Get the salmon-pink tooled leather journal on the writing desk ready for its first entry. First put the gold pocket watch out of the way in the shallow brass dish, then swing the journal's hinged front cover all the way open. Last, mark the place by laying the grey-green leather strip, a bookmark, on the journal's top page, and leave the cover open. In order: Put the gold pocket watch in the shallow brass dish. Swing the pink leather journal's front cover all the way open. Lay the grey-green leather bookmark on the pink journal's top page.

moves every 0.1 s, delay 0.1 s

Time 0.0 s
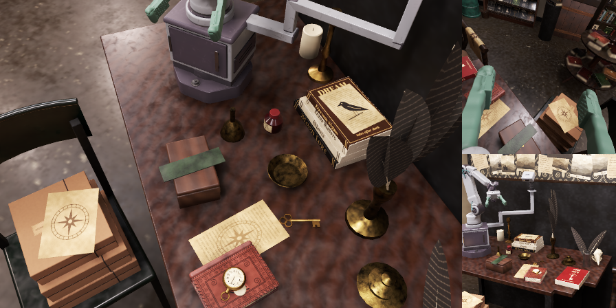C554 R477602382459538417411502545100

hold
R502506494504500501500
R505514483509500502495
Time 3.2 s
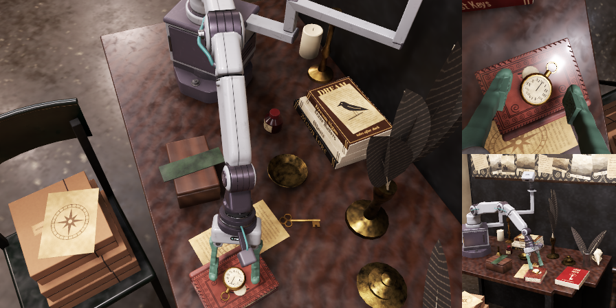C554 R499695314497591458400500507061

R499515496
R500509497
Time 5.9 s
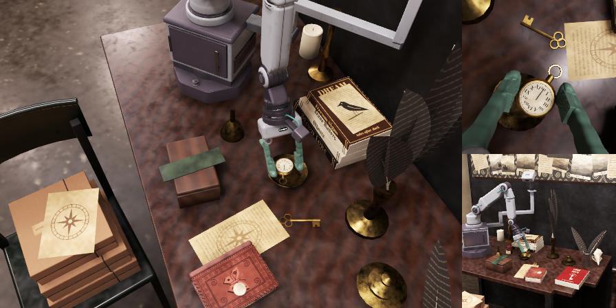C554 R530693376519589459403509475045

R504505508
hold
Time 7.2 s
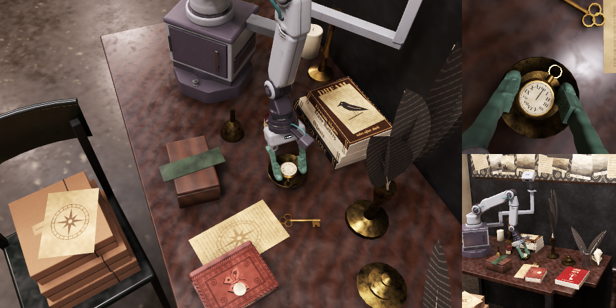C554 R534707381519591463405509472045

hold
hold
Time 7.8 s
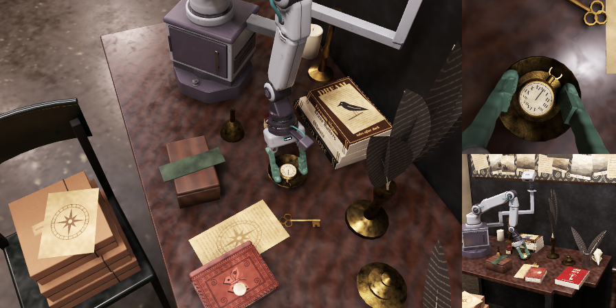C554 R534708381520591462405509472051

R500485498499500499500
R499475494499499498500
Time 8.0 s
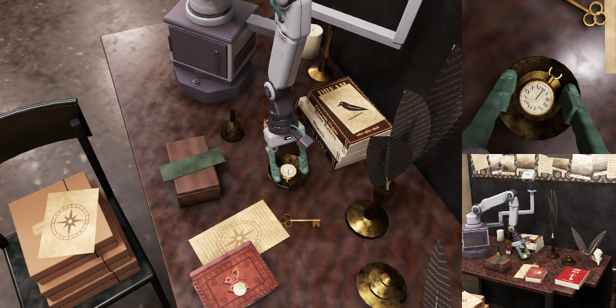C554 R534707381520591462405509471054

R498467483499499497500
R497465472499498497496
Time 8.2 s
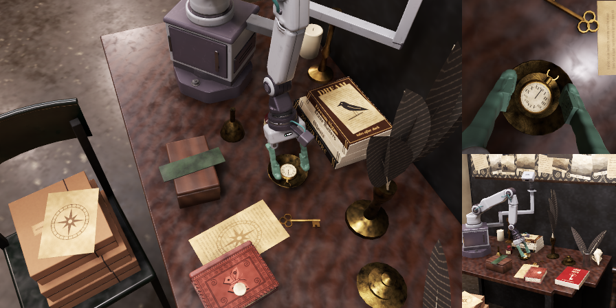C554 R534702380521590462405510471054

R496470462499495500500
R495477456499493504500
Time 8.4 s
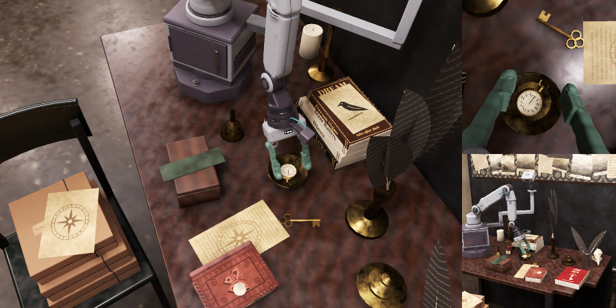C554 R533694374524589461405512470054

R493483452498493509500
R493489454497493512500
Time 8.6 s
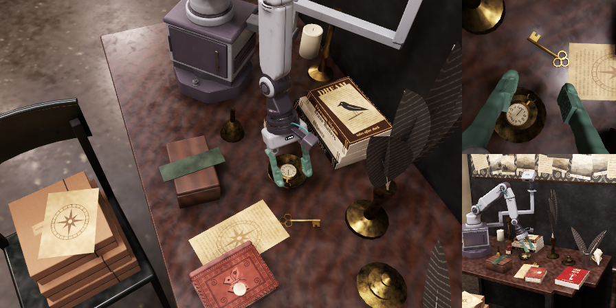C554 R532689365523589462407509465050

R495494465497494511500
R497497475497496509500
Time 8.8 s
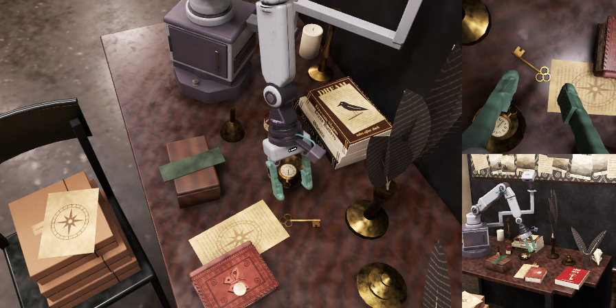C554 R531687355517590461408500460050

R497497479497497508500
R497498481496498508500
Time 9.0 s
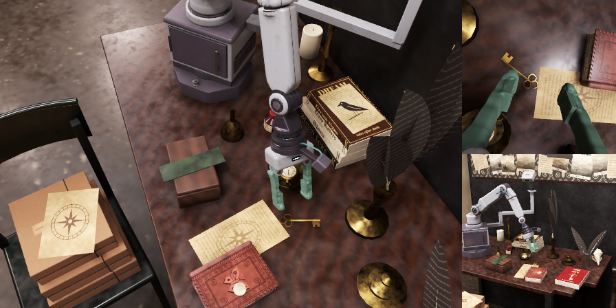C554 R530686350513591460410494457050

R496499477495498509497
R495499470494498512500
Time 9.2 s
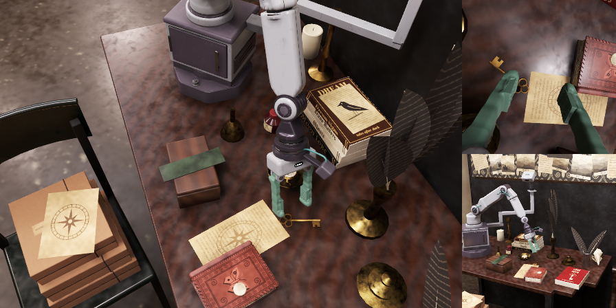C554 R529686346508591458411487456050

R494500465493498515500
R494501463491499516500
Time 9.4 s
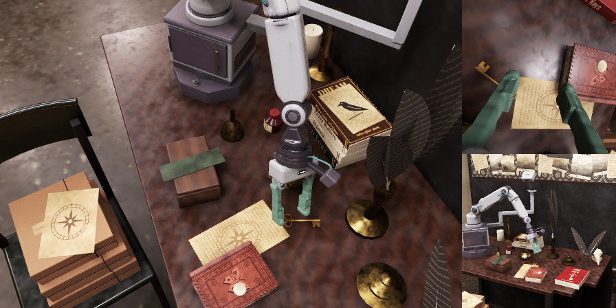C554 R528685340501589455414478455047

R495503463490499515500
R495504463489500514500
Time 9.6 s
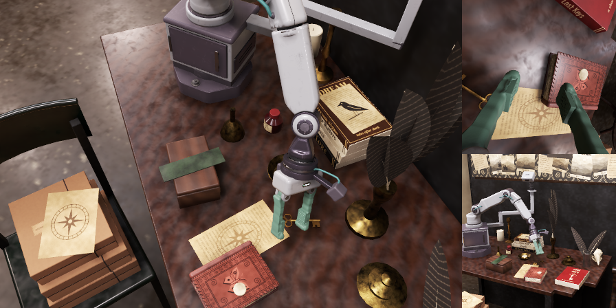C554 R526686332491586449417465456047

R494505462488501513500
R494507461486502511500
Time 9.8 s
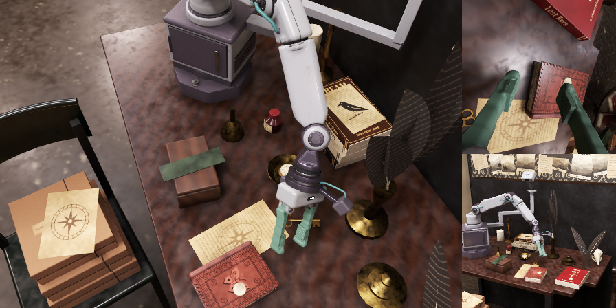C554 R525686324482580443422453459047

R495509466487502508497
R497510473490502504500
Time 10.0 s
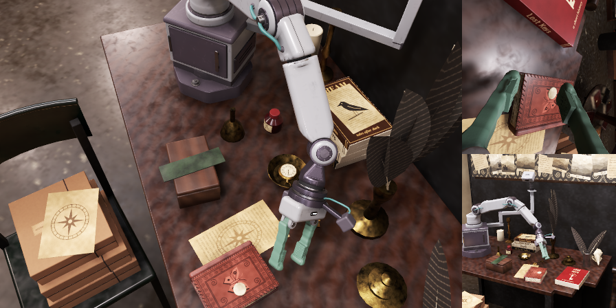C554 R524688316475572436425443465047

R499508482493501501500
R499504492
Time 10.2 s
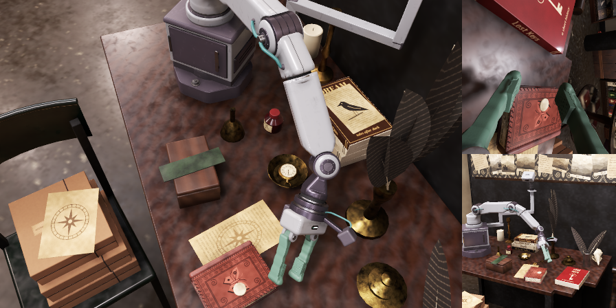C554 R523690310471566431427438471044

R500501498499500500500
hold
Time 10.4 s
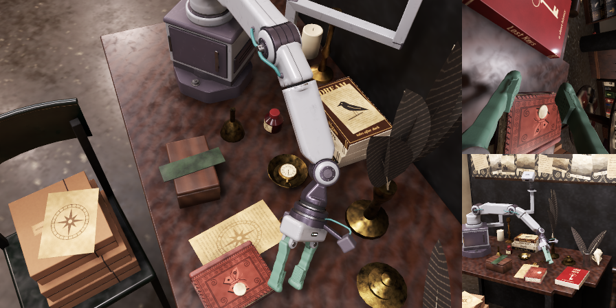C554 R523691308471564429427437473044

hold
hold
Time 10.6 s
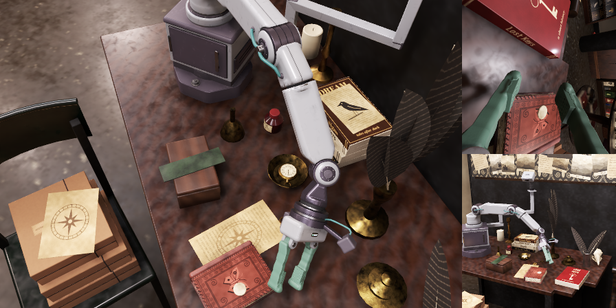C554 R523690308470564429427437474044

hold
R497511497
R494520495
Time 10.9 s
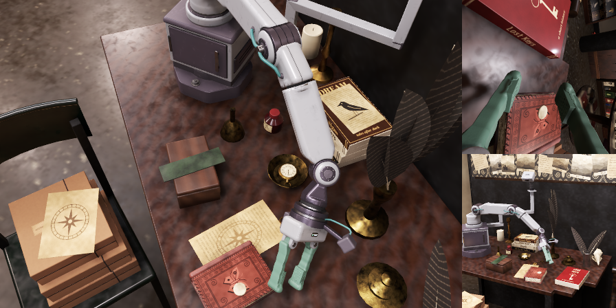C554 R523691307471564429427437474044

R492523495
R494520496
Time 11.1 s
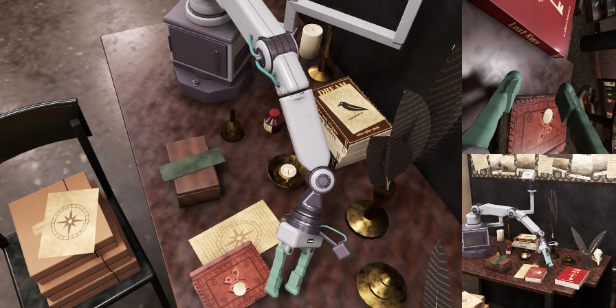C554 R521696306470564429427437474044

R495517499
R495513503
